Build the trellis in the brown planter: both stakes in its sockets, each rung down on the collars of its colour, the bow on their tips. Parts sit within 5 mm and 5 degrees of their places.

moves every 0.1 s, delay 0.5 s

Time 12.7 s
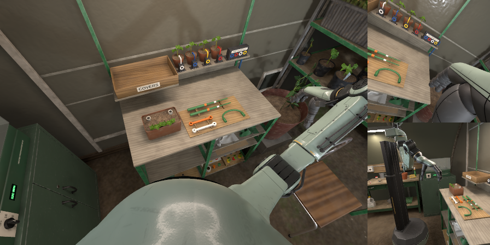C555 R622641365500600500501500600115t519487648i527625649m505626650r484626645e565624291

hold
B502500497
B507500489
B513500478
R501501501 B519499467
B525499458
R502501500 B530499452
B534498446
B536498440
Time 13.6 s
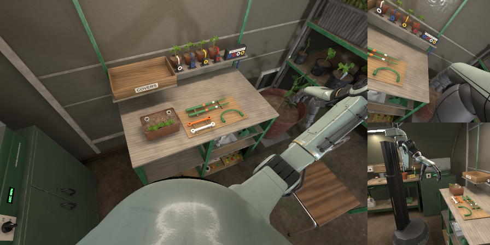C555 R622641366500600500501500600115t519487648i527625649m505626650r484626645e564624292

B538498438
R501500500 B538498439
B537498440
B535498443
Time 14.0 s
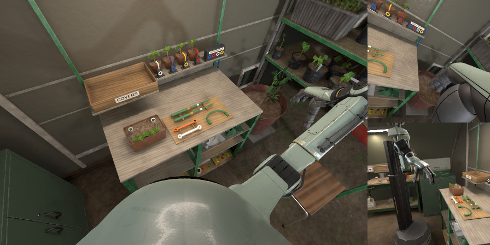C555 R622641365500600500501500600115t519487648i527625649m505626650r484626645e563624291

B531498449
B527499456
R499499499 B521499465
B516499474
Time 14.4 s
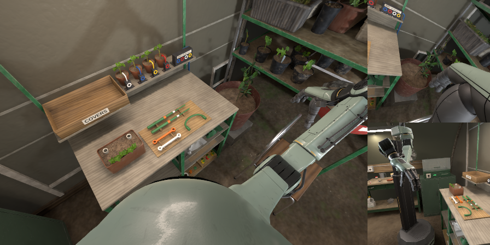C555 R622641365500600500501500600115t519487648i527625649m505626650r484626645e563624290

R498499499 B509499484
R498499500
hold
hold
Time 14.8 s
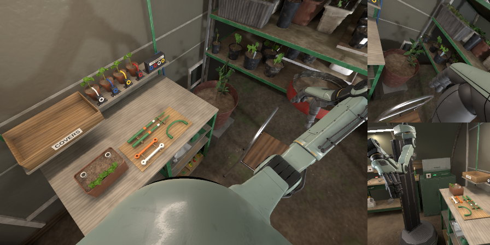C555 R622642365500600500501500600115t519487648i527625649m505626650r484626645e564624290

hold
hold
R491504502500499500500t500501500i500499500m500499500r500499500
R479507503500497500500t500504501i500496501m500496500r500496500
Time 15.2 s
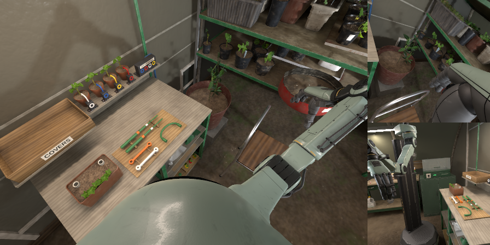C555 R622642365500600500501500600115t519487648i527625649m505626650r484626645e565624291

R467511505500495500500t500507501i500493501m500492500r500493500
R460515506499495501500t500509501i500491501m500490500r500490500
R454518508499494501500t500511500i500490500m500489500r500489500
R452518509500493501500t500511500i500490500m500489500r500489500
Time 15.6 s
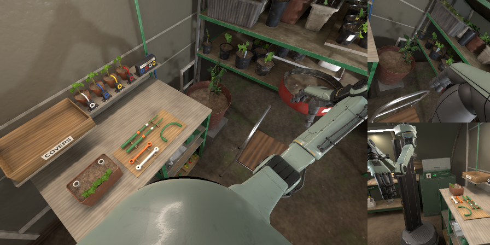C555 R621642365500600500501500600115t519487648i527625649m505626650r484626645e565624291

R451519509500493501500t500511500i500490500m500489500r500489500
R450519508499493501500t500510500i500490500m500489500r500489500
R449518508499493501500t500511500i500490500m500489500r500489500
R450518508500493502500t500511500i500490500m500489500r500489500
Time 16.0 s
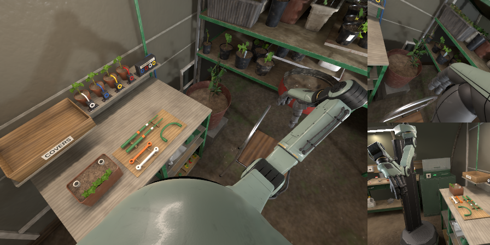C555 R607647368500600499494501600102t520496649i527616650m505617650r484617645e558631291

R451519508500493502500t500510500i500490500m500489500r500489500
R451519508500493501500t500510500i500489500m500489500r500489500
R450519509499493501500t500509500i500489500m500489500r500489500
R450518509499493501500t500509500i500489500m500489500r500489500
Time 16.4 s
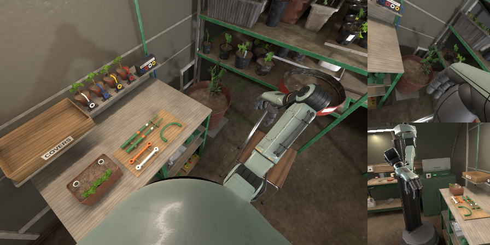C555 R584655372499600499483501599075t520509649i527603650m505603650r484603645e545641291

R450518509500493501500t500509500i500493500m500495500r500495500
R450519508500493502500t500508500i500494500m500495500r500495500
R451519508500493502500t500503499i500495499
R451518508500493501500t500500499i500497500m500499500r500499500
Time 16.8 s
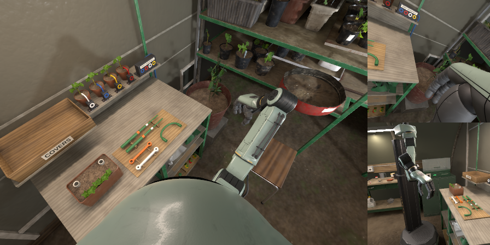C555 R562664375498600498473501596049t520521649i527590650m505589650r484589646e533648289

R450518508500493501500t500502500i500499500m500499500r500499500
R450518508500493501500t500506499i500497499m500498499
R451519508500493501500t500499501i500501500m500499500
R451518509500493501500t500500501i500501500
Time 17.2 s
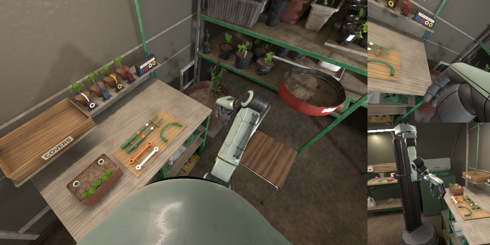C555 R540672379497600497463502593030t520531649i527580650m505581650r484581646e523652287

R451518508500494501500
R450519508500494502500t500501500
R450519508500493502500
R451518508501493501500
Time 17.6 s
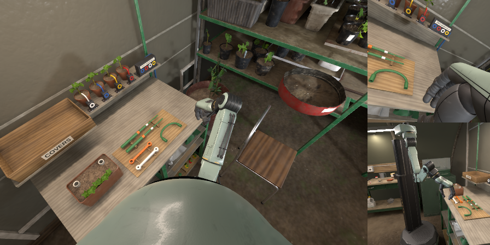C555 R518680382497600496453502588024t520535648i527577650m505579650r484579645e514655285

R451518509501493501500
R450518509500493501500
R451518509500493501500
R451518509501493501500
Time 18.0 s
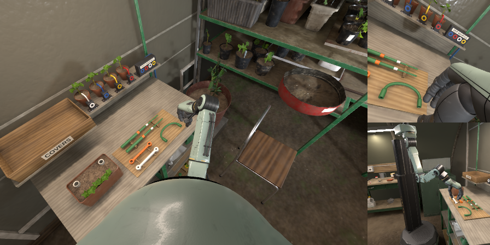C555 R496689386496600495444502583026t520533649i527579650m505579650r484579645e506656286

R451518509501493501500
R451518508500494502500
R450517509500494502500
R452517509501493501500
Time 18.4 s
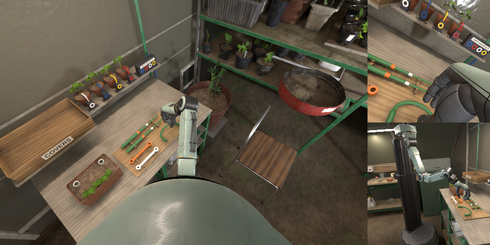C555 R474697390496600494435502576026t520534649i527579650m505579650r484579645e500655288

R458515508501494501500
R466512506501496501500
R476508505501497501500
R484505504501498501500
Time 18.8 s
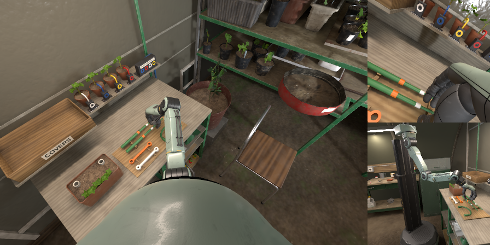C555 R452705393495600493428502569026t520534649i527579650m505579650r484579645e492652294

R492502502500499501500
hold
hold
hold
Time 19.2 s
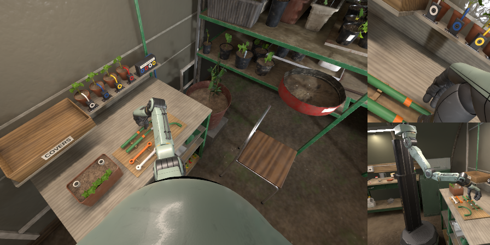C555 R435712396495600492422501563026t520534649i527579650m505579650r484579645e485647301

R501508500501500500500
R500515500
R500518500
R500517500
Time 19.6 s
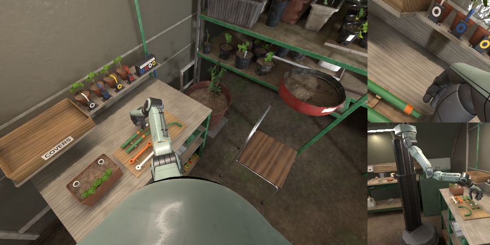C555 R432712396495600492421500562026t520534649i527579650m505579650r484579645e483644303

R500514499
R500510500
hold
R500501500
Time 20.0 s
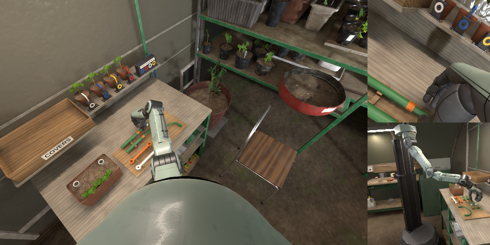C555 R432717396495600493421500562026t520534649i527579650m505579650r484579645e483644304

hold
hold
Rt500502500i500498500m500498500r500498500
Rt500505500i500495500m500495500r500495500
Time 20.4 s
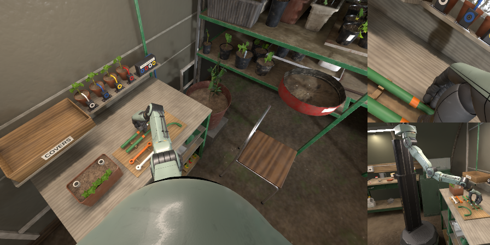C555 R432722396495600493421500562026t520534649i527579650m505579650r484579645e482643305

Ri500495500m500495500r500495500
Rt500505500i500494500m500495500r500495500
Rt500505500i500494500m500495500r500495500
Ri500494500m500495500r500495500
Rt500505500i500494500m500495500r500495500
Rt500501500i500498500m500499500r500494500
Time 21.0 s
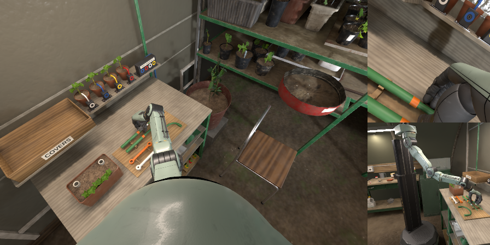C555 R432722396495600493421500562023t520535649i527577650m505577650r484577646e482643305

Rt500508498i500495498m500498499r500498499
Rt501515494i500492496m500496497r500497499
Rt502521492i500489495m500495497r500496498
Rr500497499
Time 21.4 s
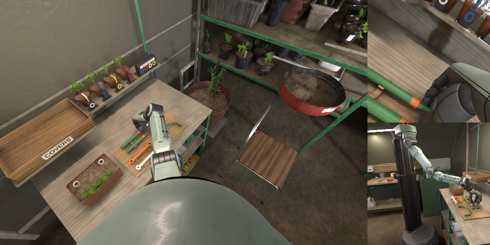C555 R432722396495600493421500562011t520541649i527570650m505571650r484571646e482643305

Ri499488496m500494498
Rt501519494r501496499
hold
R501498500
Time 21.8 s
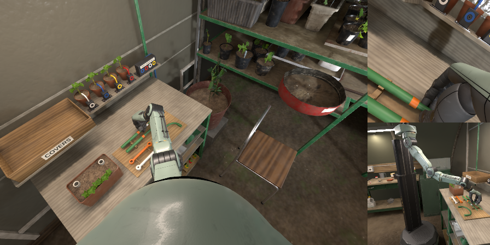C555 R432722396495600493421500561008t520542649i527569650m505569650r484569646e482643305

R501490500
R500480499501500500500
R496473494503500499500
R492470488504499498500
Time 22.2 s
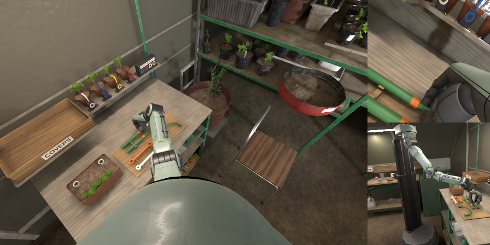C555 R432723396495600493421500561008t520542648i527569650m505569650r484569646e482643305

R489468484506497497500
R487467482508496497500
R486467480509496496500
R485463477509496496500
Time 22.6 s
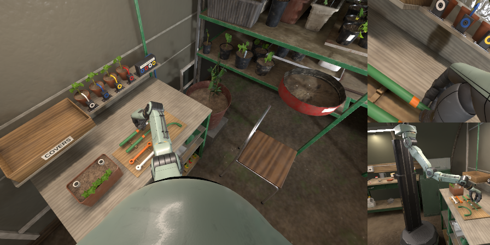C555 R432717396495600495421499561007t520542649i527569650m505568650r484567646e483645303

R483460474510496495500
R481459472511495494500
R480462470512495494500
R478466468513495494500
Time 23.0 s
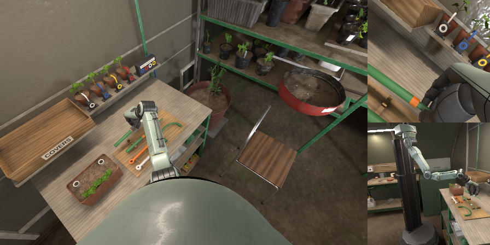C555 R427702389499600506419496558007t520542649i527569650m505568650r484567646e482651293

R477470466514494494500
R477474465515493493500
R477478465515494493500
R477482465515494493500
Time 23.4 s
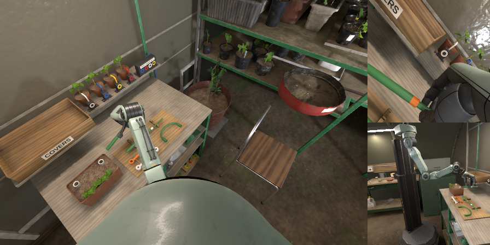C555 R420685379506597522415493552007t520542649i527569650m505568650r484567646e480656282

R477486466515494493500
R477488466515494494500
R478490466514494494500
R478493465514494493500
